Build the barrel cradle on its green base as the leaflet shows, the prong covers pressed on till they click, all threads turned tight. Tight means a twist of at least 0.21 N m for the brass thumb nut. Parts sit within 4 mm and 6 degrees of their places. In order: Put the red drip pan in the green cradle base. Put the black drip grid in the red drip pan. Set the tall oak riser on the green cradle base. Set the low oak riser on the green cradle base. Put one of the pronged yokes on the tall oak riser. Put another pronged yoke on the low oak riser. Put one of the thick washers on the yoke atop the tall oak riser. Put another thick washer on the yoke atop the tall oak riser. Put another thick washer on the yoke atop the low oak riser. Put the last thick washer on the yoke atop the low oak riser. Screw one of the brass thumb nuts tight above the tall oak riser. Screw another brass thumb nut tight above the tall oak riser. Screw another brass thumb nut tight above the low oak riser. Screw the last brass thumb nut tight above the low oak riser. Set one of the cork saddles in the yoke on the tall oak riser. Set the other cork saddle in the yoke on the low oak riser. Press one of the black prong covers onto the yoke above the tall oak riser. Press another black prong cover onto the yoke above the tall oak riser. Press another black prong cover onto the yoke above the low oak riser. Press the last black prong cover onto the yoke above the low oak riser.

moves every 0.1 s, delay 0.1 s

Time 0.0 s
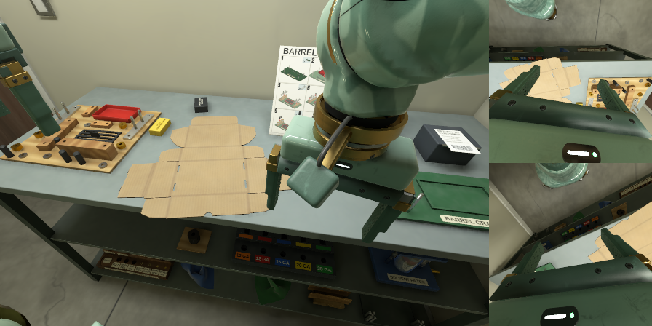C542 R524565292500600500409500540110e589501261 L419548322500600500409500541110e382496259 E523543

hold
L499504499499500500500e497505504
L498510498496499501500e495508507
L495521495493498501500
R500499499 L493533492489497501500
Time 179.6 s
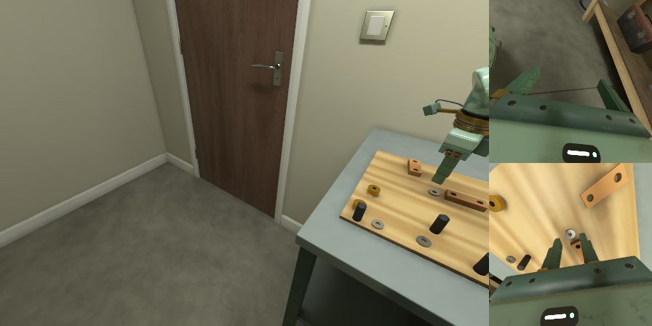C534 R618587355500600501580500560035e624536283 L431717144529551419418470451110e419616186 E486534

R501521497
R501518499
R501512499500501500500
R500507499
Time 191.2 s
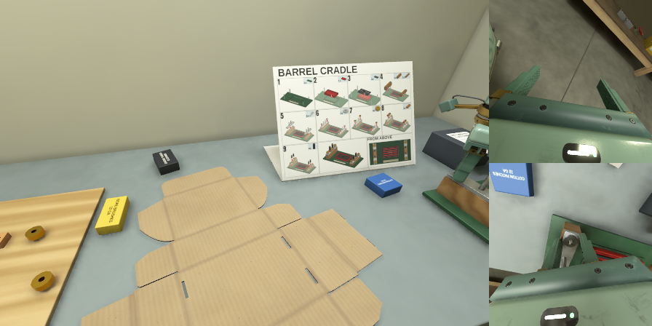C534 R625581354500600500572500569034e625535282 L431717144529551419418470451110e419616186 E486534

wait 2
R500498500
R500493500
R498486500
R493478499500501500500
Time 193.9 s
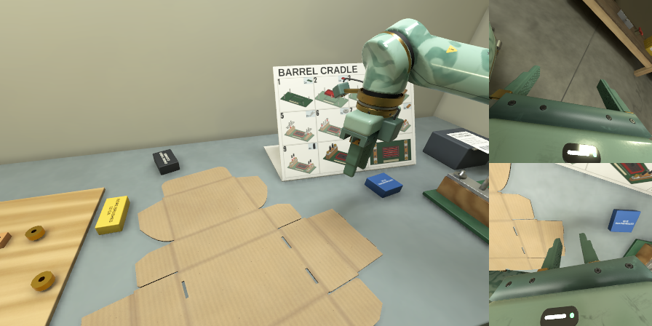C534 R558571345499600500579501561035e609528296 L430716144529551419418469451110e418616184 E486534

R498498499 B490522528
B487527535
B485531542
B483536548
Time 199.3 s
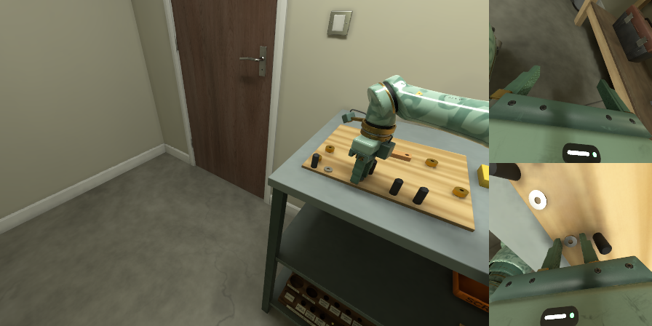C534 R577595369499600501579500562035e606539302 L431717144529551419418470451110e419616186 E486534

R500500500500500500466
hold
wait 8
R500499500
R500491500
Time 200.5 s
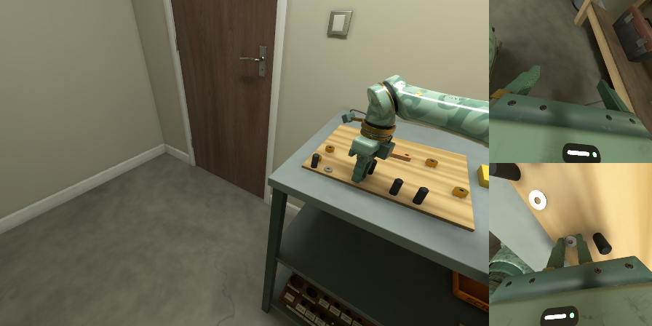C534 R577595369499600501579500562022e606539302 L431717144530551419418470451110e419616186 E486534

R500480500
R500462500
R501448499
R505442498
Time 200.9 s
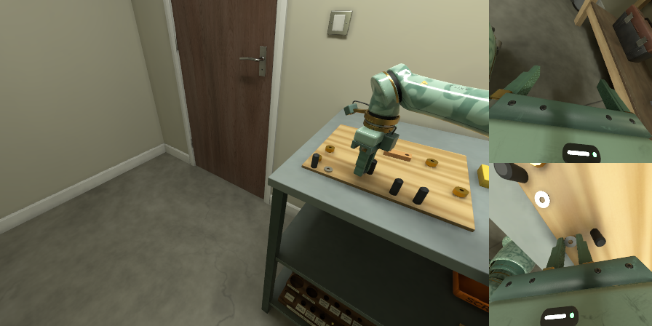C534 R577584369499600501579500562022e605532301 L431716144529551419418470451110e419616186 E486534

R510444497500499500500
R523456496499498500500
R537469494499497499500
R551484491500496499500
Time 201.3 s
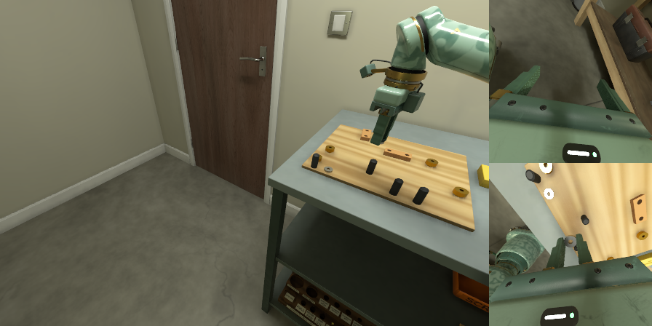C534 R584563368499600501577501563022e605523299 L431717144530551419418470451110e419616186 E486534

R559493489500495500500
R557498489500495500500
R549500491500496499500
R535500493
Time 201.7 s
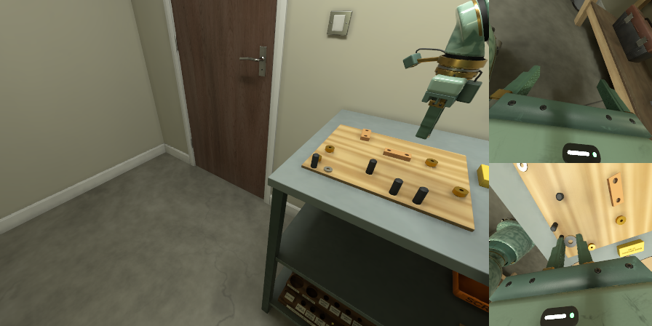C534 R607560364499600501573500569022e612523292 L431716144529551419418470451110e419616186 E486534

R521499496500499499500
R509500498500499500500
R503500499
hold
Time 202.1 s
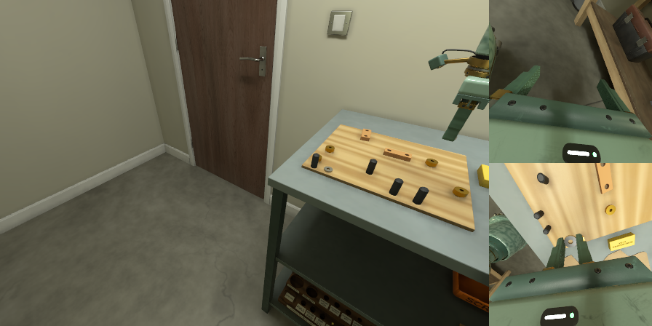C534 R616561362499600501571500570022e614523291 L431716144530551419418470451110e419616186 E486534

R500499500
hold
B499498498
B499494495
B498489491
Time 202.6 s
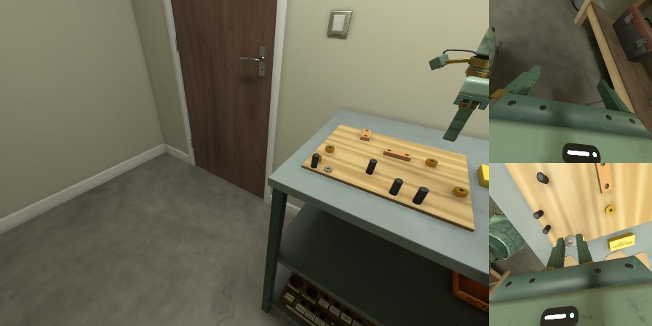C534 R616560362499600501571500570022e615523291 L431717144530551419418470451110e419616186 E486534

B496484487
B495480483
R501499499500500500500 B494476479
B493472475
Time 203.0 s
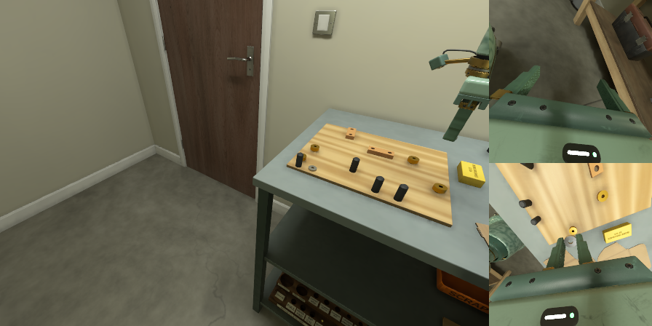C534 R616560362499600501571500570022e616523291 L431717144530551419418470451110e420616187 E486534

B492468472
R501500499 B491465469
B490461466
B489458463
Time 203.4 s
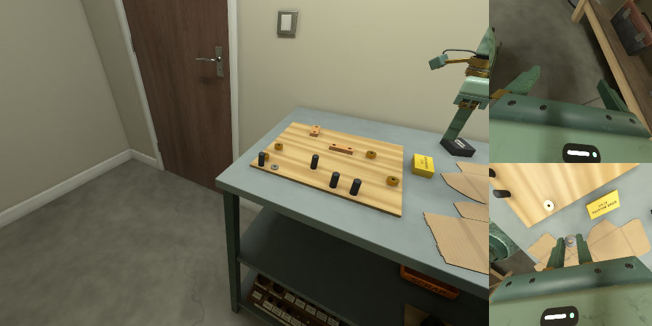C534 R616560362500600501571500570022e617523290 L431716144530551419418470451110e421616187 E486534

B488454461
B487452459
B487450456
B486448454
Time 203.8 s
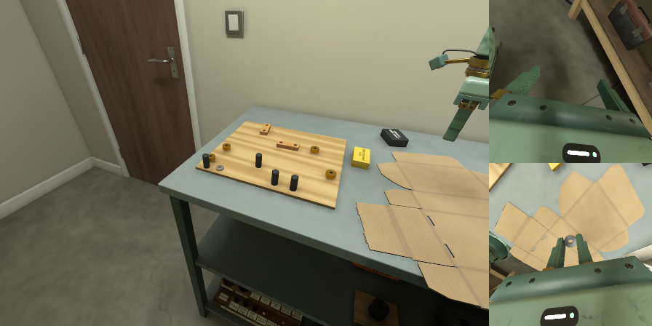C534 R616561362499600501571500570022e618523290 L430716144529551419418470451110e421616187 E486534

B485446453
B485445453
B485444451
B485444451
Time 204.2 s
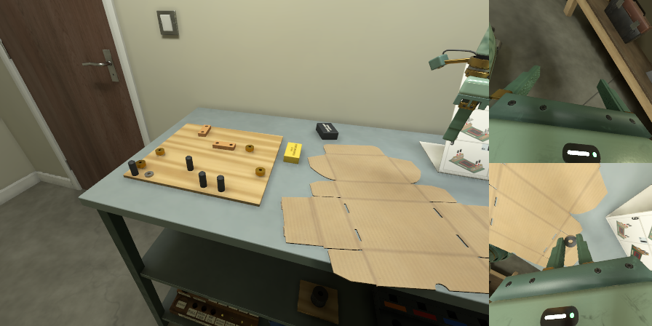C534 R616560362499600501571500570022e618523290 L431716144529551419418470451110e422616187 E486534

B485444451
B484443451
B484444451
B485445452
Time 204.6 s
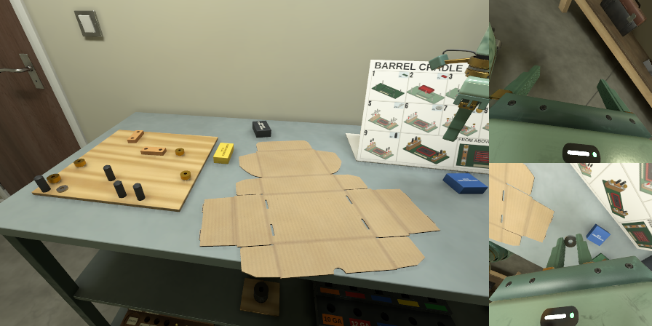C534 R616560362499600501571500570022e618523289 L431716144529551419418470451110e422616187 E486534

B486447453
B486448455
B487450457
B487452458
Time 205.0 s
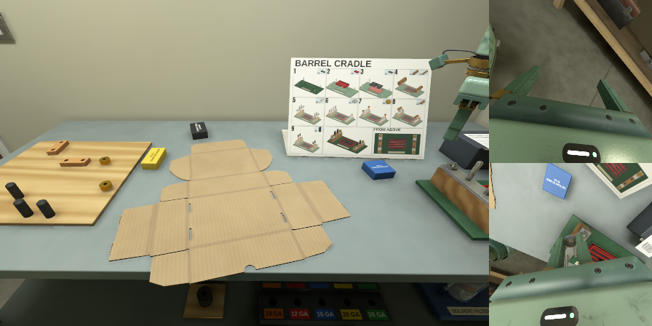C534 R616561362499600501571500570022e618523290 L430716144529551419418469451110e421616187 E486534

B488455460
B489457463
B490460466
B491464469
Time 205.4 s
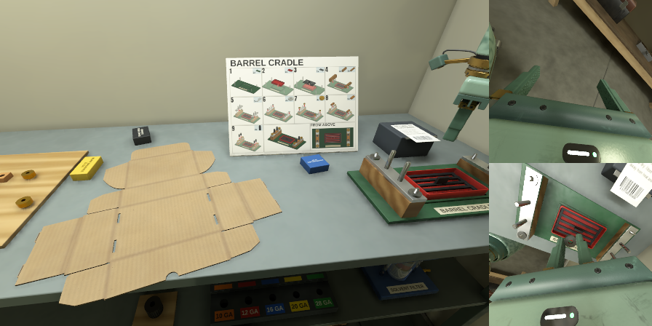C534 R616560362499600501571500570022e617523290 L431716144529551419418470451110e421616187 E486534

B492468472
B493472476
B494477480
B495481483
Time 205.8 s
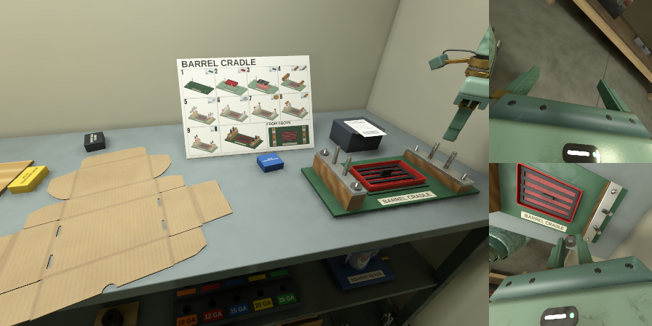C534 R616561362499600501571500570022e615523291 L430716144529551419418469451110e419616186 E486534

B496485486
B497489490
B499494495
hold
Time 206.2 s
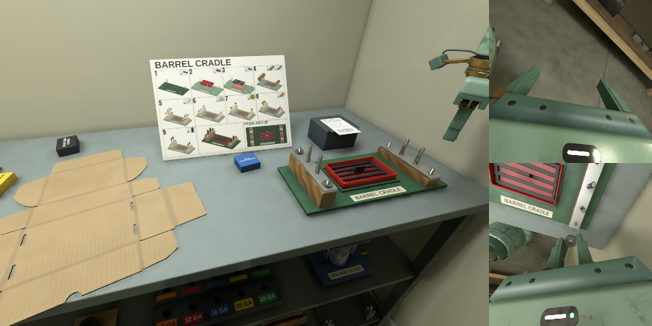C534 R616561362499600501571500570022e613523291 L430716144529551419418469451110e418616186 E486534

hold
hold
hold
hold
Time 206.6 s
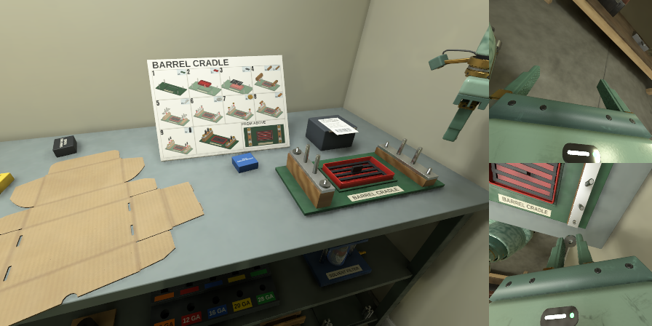C534 R616560362499600501571500570022e613523291 L431716144529551419418470451110e419616186 E486534

hold
R501509501
R502521502
R503534504
R504541505
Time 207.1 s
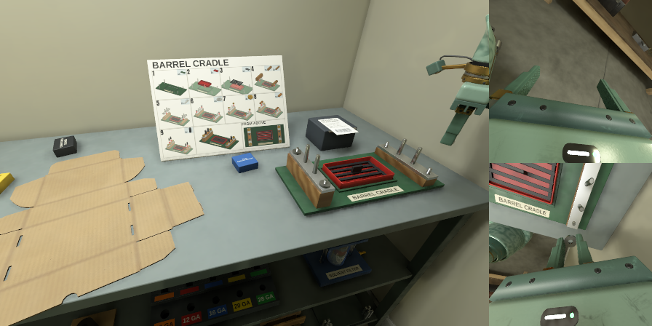C534 R616566363500600501572500570022e615527292 L431716144529551419418470451110e419616186 E486534

R504535504501499500500
R502522503
R500510501
hold
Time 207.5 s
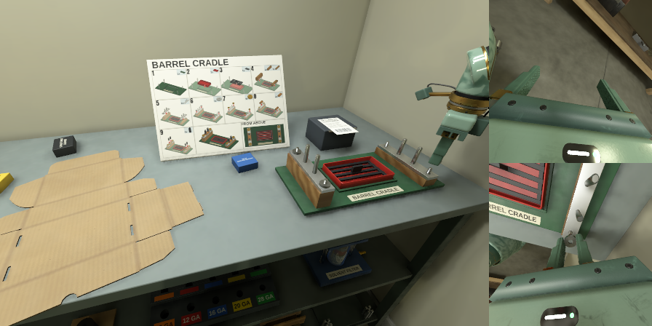C534 R617579365500600501571499571022e616532292 L431716144529551419418470451110e419616186 E486534

hold
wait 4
R500500499
R500503499
R500505499
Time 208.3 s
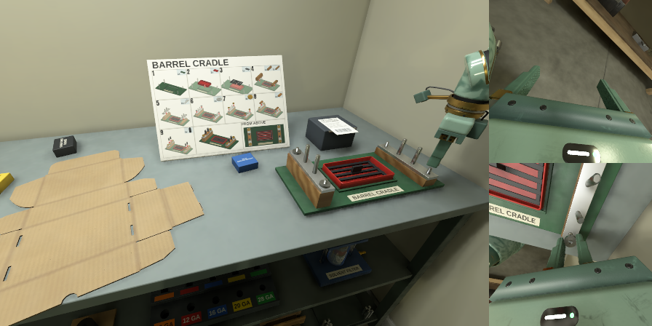C534 R617580365500600501571499571022e616532292 L431717144529551419418470451110e419616186 E486534

R500505500
R500505500
R500505499
R500506499
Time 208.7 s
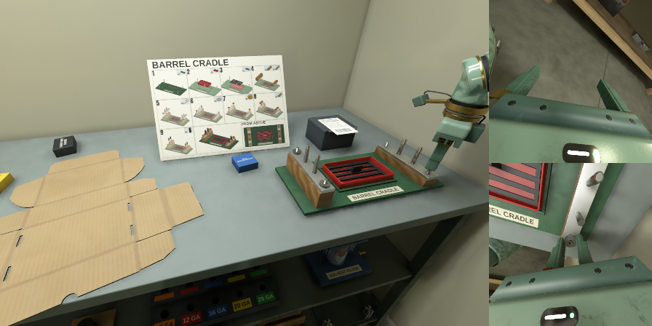C534 R617583365500600501571499571022e617533292 L431716144530551419418470451110e419616186 E486534

R500505500
R500505500
R499505500
R500505499
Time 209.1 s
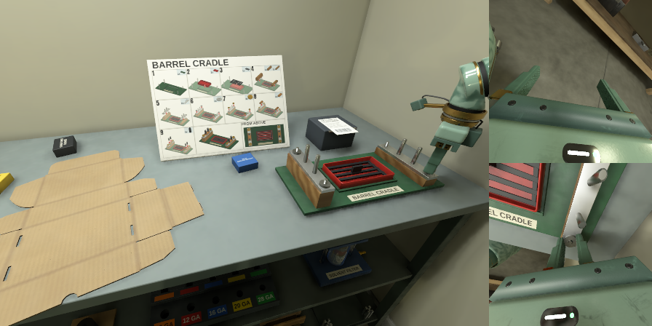C534 R617585365500600501571499571022e617534292 L431716144529551419418470451110e419616186 E486534

R500505499
R500505500
R500503500
hold
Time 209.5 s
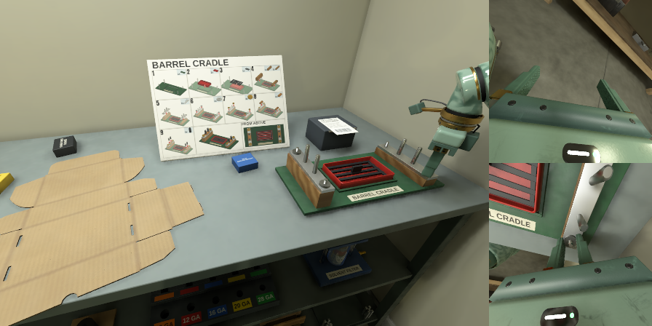C534 R617587365499600501571499571022e617535292 L431717144529551419418470451110e419616186 E486534

hold
R500501499500500500512
hold
hold
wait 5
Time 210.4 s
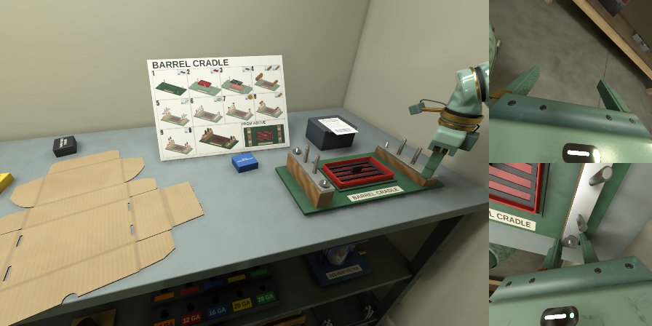C534 R617587365499600501571499571034e617535292 L431717144530551419418470451110e419616186 E486534

R501497500
R500488500
R500472500
R499454500
R496445498
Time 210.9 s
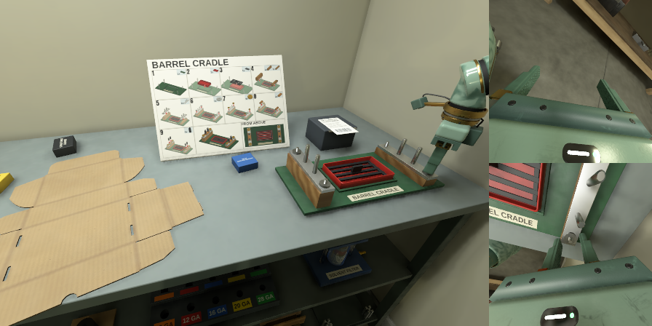C534 R617579365499600501571499571034e616531292 L431716144529551419418470451110e419616186 E486534

R490447494
R482458489
R473472485
R472485484
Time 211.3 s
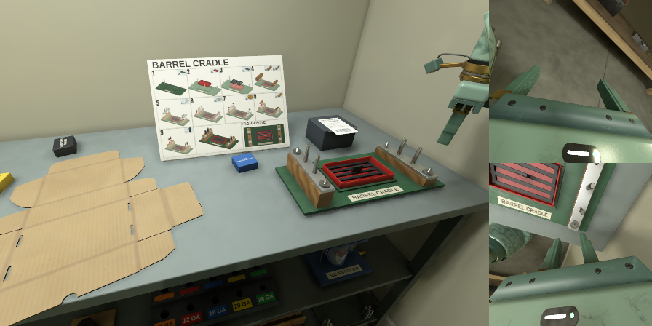C534 R612559362500600502571499571034e615523290 L431717144529551419418470451110e419616186 E486534

R478494488499500500500
R487499492
hold
R499500499
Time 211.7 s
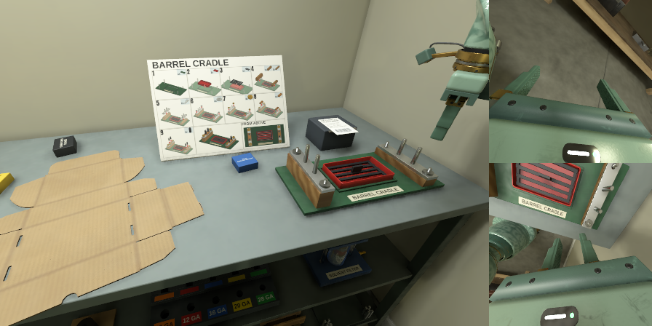C534 R604557357500600501571499571034e616522288 L431716144529551419418470451110e419616186 E486534

hold
hold
B500501501
B502504506
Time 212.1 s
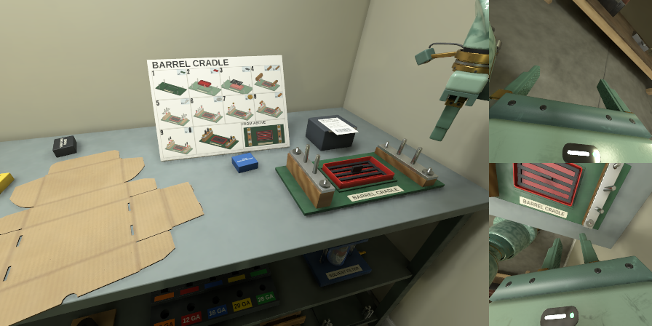C534 R604557357500600501571500571034e616522288 L430716144529551419418470451110e419616186 E486534

B504509514
B506515523
B507521531
B509526538
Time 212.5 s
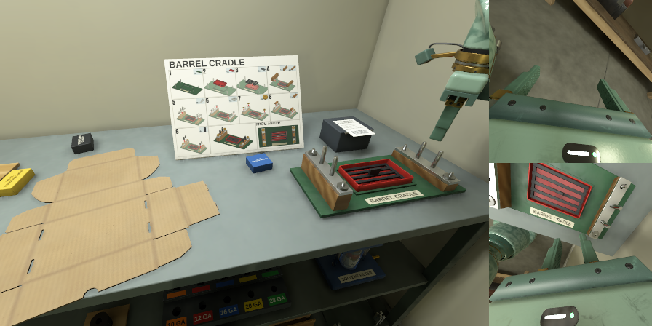C534 R604557357499600501571500571034e616522288 L430716144529551419418469451110e418616186 E486534

B510531545
B512535552
B513540558
B514544565
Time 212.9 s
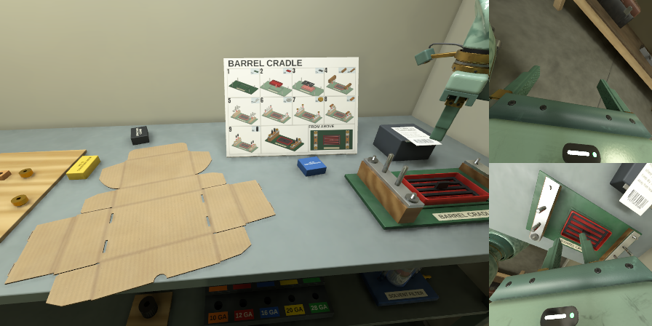C534 R604557357499600501571500571034e616522288 L430716144529551419418469451110e418616186 E486534

B515547570
B516550574
B516553578
B516556581
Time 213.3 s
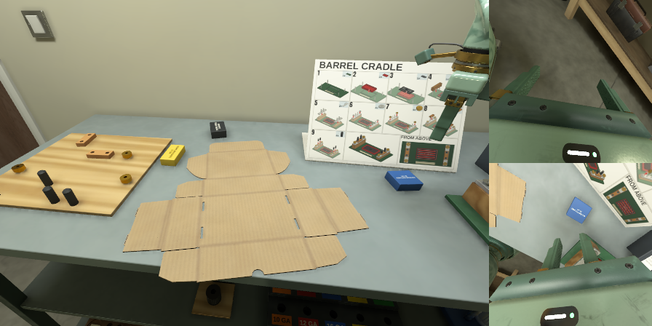C534 R604557357499600501571500571034e616522288 L430716144529551419418469451110e418616185 E486534

B517557584
B518558585
B518558585
B517558585
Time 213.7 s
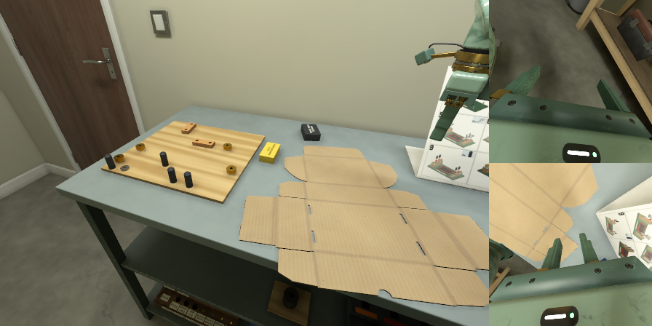C534 R604557357500600500571500571034e616522288 L430716144529551419418469451110e419616185 E486534

B517558584
B517557583
B517555580
B516552577
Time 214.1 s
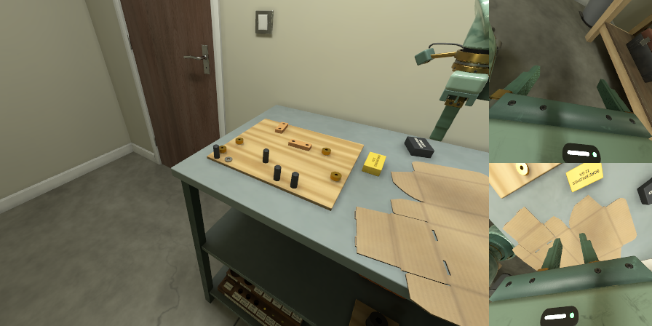C534 R604557357500600500571500571034e616522288 L431716144530551419418470451110e419616185 E486534

B515550573
B515547569
B514543563
B513539558
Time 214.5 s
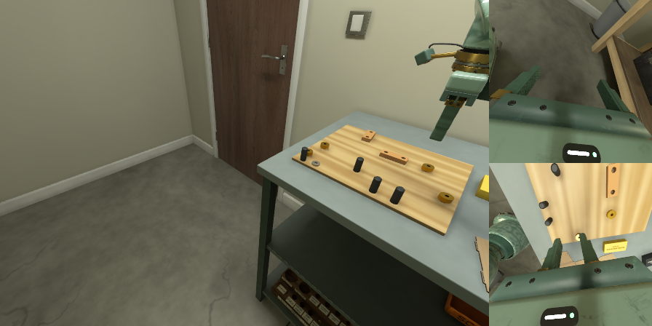C534 R604557357500600501571500571034e616522288 L431716144530551419418470451110e419616186 E486534

B511535552
B510530545
B509525537
B507520529
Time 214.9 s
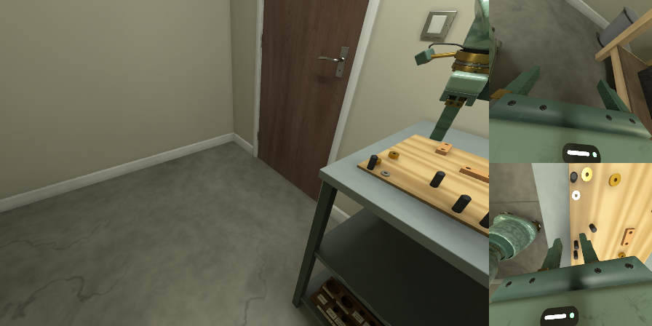C534 R604557357500600501571500571034e616522288 L431717144530551419418470451110e419616186 E486534

B505514521
B503509514
hold
hold
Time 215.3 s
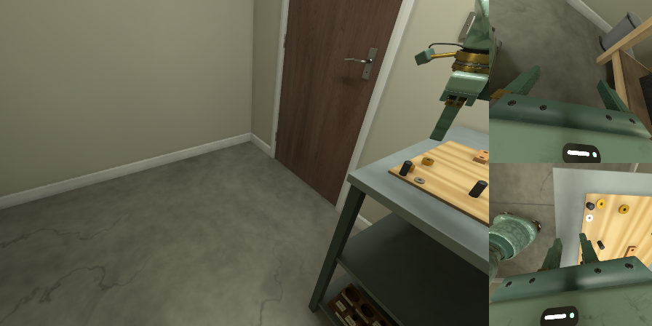C534 R604557357500600501571500571034e616522288 L431717144530551419418470451110e419616186 E486534

hold
hold
hold
R506500505
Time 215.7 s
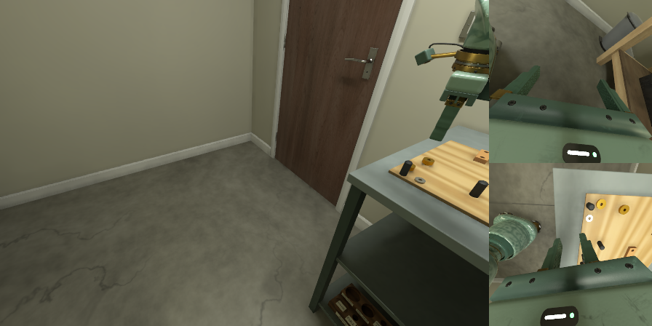C534 R604557357500600501571500571034e616522288 L431717144530551419418470451110e419616186 E486534

R514501510
R522504517500499500500
R526510521
R522524518
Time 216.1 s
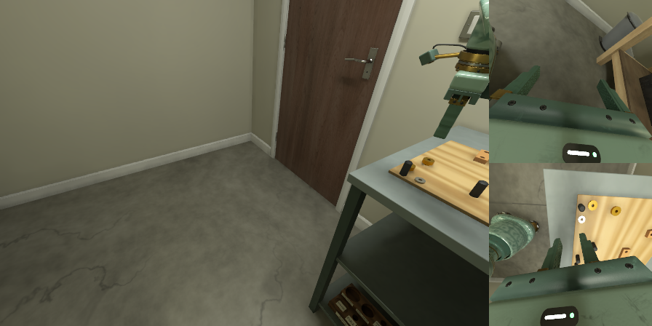C534 R612559364499600500570500571034e611522293 L431717144530551419418470451110e419616186 E486534

R515538512
R508546506
R503544502
R501532500
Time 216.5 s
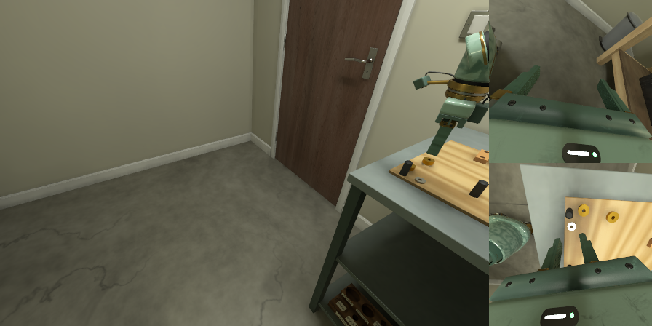C534 R616577367500600500570500571034e612531295 L431716144529551419418470451110e419616186 E486534

R500520499
R500509499
hold
hold
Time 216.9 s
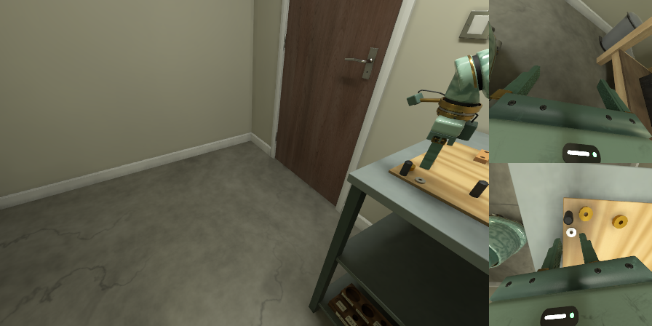C534 R616582367500600501570500571034e614533295 L431716144529551419418470451110e419616186 E486534

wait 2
R501504499
R502510499
R502517498
R502522498500501500500
R502522498
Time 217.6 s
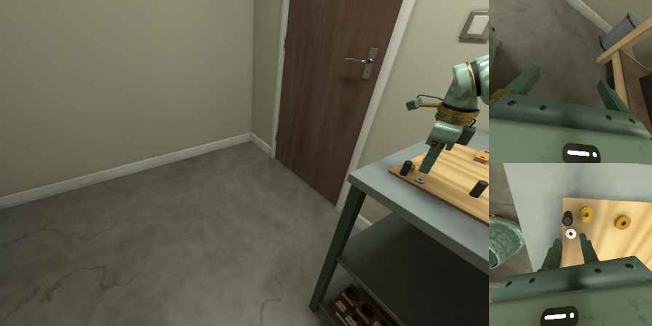C534 R617588367500600501570500571034e615536294 L431716144529551419418470451110e419616186 E486534

R501518499
R500512500
R500508500
hold
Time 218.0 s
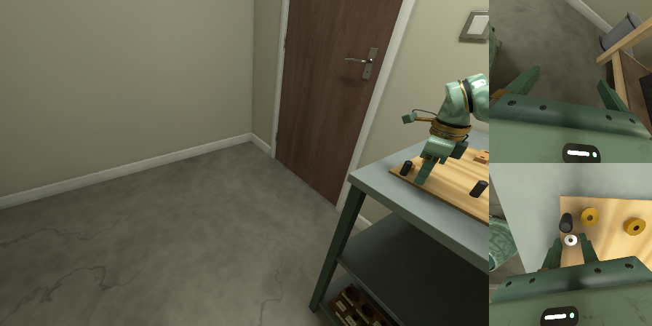C534 R617595367500600501571500570034e615539294 L431716144530551419418470451110e419616186 E486534

hold
hold
R500500499500500500466
hold
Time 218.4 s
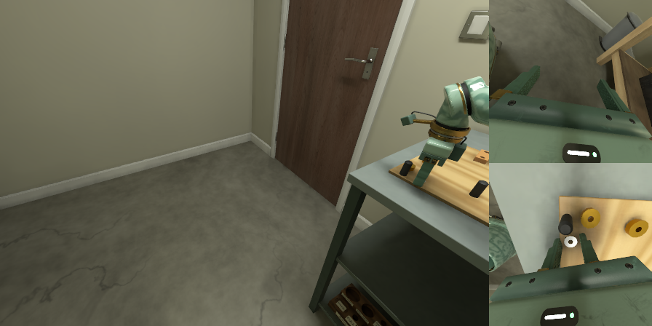C534 R617595367500600501571500570034e616539294 L431716144529551419418470451110e419616186 E486534

hold
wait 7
R500495500
R500488500
R500474500
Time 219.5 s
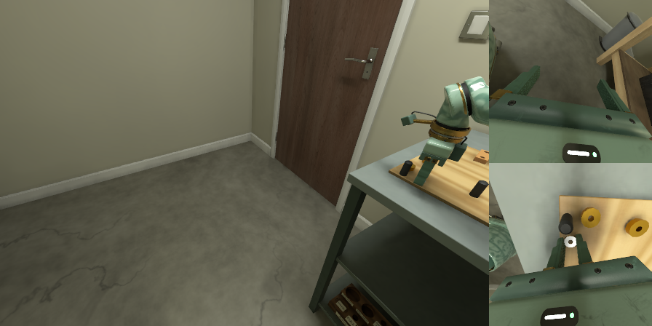C534 R617594366500600501571500570022e615538294 L431716144529551419418470451110e419616186 E486534

R500458500
R500447498
R500443495
R502449487
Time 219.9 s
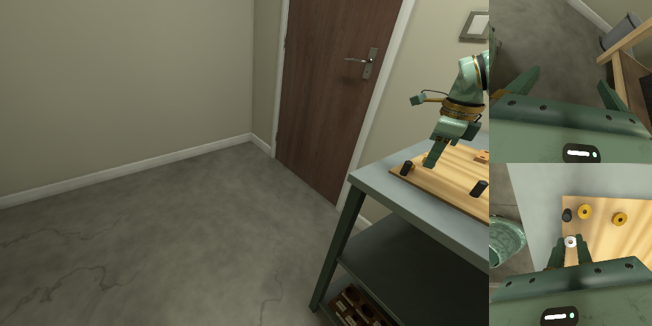C534 R617576366499600501571500571022e614529294 L431716144529551419418470451110e419616186 E486534

R505460476
R508474463
R510486451
R510495446
